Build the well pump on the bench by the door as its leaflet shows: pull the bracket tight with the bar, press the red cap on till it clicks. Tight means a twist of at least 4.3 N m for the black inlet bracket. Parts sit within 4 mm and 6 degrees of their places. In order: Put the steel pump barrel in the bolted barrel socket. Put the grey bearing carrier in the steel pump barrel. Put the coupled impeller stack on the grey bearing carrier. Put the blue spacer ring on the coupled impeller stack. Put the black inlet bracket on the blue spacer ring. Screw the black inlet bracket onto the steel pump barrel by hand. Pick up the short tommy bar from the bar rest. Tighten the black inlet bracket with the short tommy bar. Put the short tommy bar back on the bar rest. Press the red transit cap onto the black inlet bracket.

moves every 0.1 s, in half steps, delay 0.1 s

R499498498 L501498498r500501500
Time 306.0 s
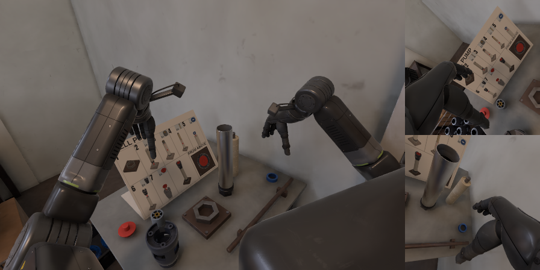C530 R552598403500600500468500595096t515488623i521606624m504606625r487607622l472604602e609600345 L456579384500600500532500405096t515512623i521394624m504394625r487393622l472396602e432577305

L510496505t500494501i500506501m500506500r500506500l500504502
L527494519501500498500t500489501i500511501m500512500r500512500l500509504
L548492535503500495500t500491502i500505501m500504500r500506500l500505503
L567492548502500493500t500477502i500511502m500507500r500505500l500504502
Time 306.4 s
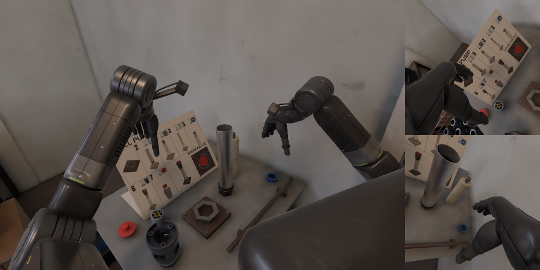C530 R552598403500600500468500595096t515488623i521606624m504606625r487607622l472604602e609600345 L459579386501600500532500405086t515504624i521403626m504402625r487402622l472402605e433576306

L580490557504500493500t500498500i500502500m500503500
L587488557504500493500t500487500i500508500m500505500
L590488556505500490500t500509498i500496498m500501500r500501500l500498499e552470547
L592486554505500488500t500497500i500501500m500503500l501500500e538452541
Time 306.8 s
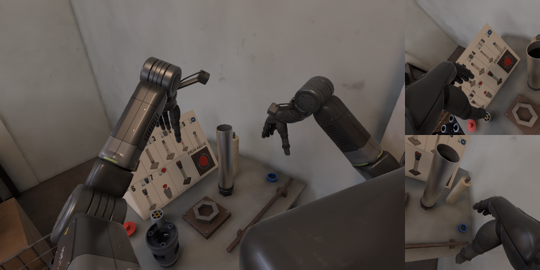C530 R552598403500600500468500595096t515488623i521606624m504606625r487607622l472604602e609600345 L475577397506600502532500405069t515492626i521410626m504406625r488404622l472404606e444574316

L591486552507498488500t500509499i500497500m500499500e539452538
L590486548506498486500i500499500m500499500e551466537
L592486547506500486500
L592486547506500486500
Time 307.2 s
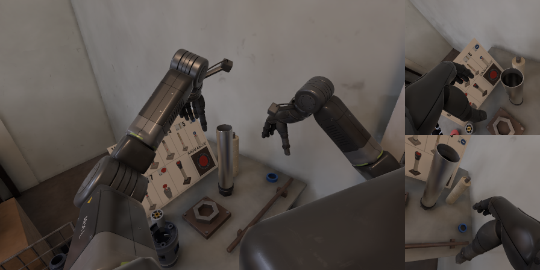C530 R552598403500600500468500595096t515488623i521606624m504606625r487607622l472604602e609600345 L493575408515599505533499405078t515499625i521407626m504406625r488405622l473404606e453566324

L589500544507500488500
L581520538507500488500e551490518
L553536523e521492508
L524542511503498495500e498496501
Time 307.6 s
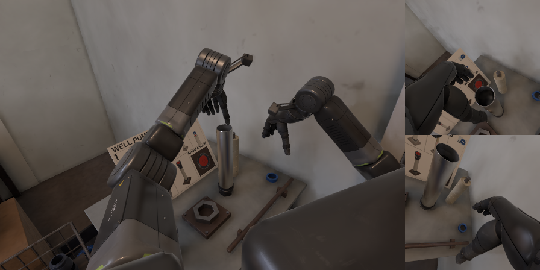C530 R553598403500600500468500595096t515488623i521606624m504606625r487607622l472604602e609600345 L511577417523597508532500405079t515501624i521406626m504406625r488405622l473404606e466563329

L502532501e489500497
L497516497
hold
hold
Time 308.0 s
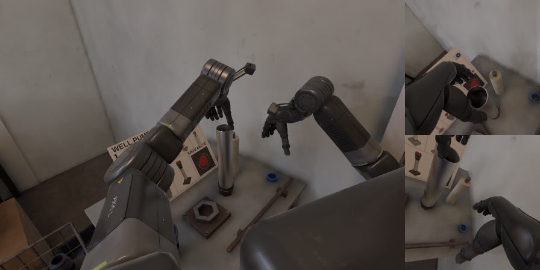C530 R552598403500600500468500595096t515488623i521606624m504606625r487607622l472604602e609600345 L513582418525597509533500406079t515501624i521406626m504406625r488405622l473404606e465562329

hold
hold
hold
L496496495
L496496495
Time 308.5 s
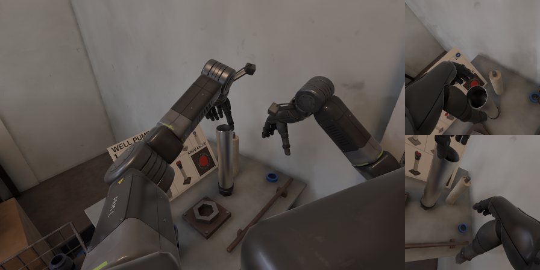C530 R553598403500600500468500595096t515488623i521606624m504606625r487607622l472604602e609600345 L513582418524597509533500406079t515501624i521406626m504406625r488405622l473404606e465562329

L496496495
hold
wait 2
L499514498
L500530500
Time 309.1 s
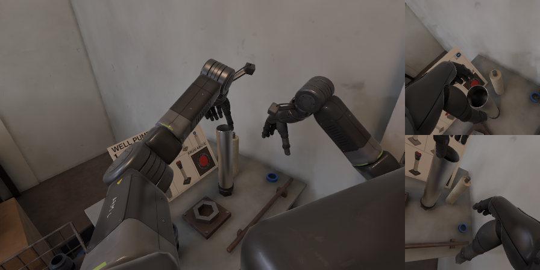C530 R553598403500600500468500595096t515488623i521606624m504606625r487607622l472604602e609600345 L512582418524597509533500406079t515501624i521406626m504406625r488405622l473404606e465563329

L500546500
L499548498
L499542498
L499532496
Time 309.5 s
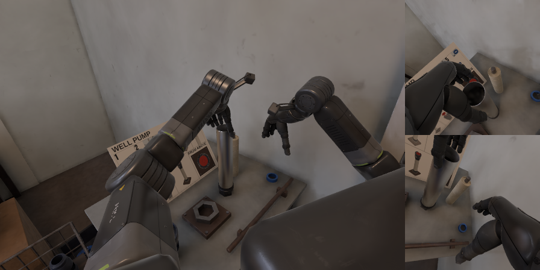C530 R553598403500600500468500595096t515488623i521606624m504606625r487607622l472604602e609600345 L513590418524597508533500406079t515501624i521406626m504406625r488405622l473404606e465567328

L499516498
L499506496
hold
hold
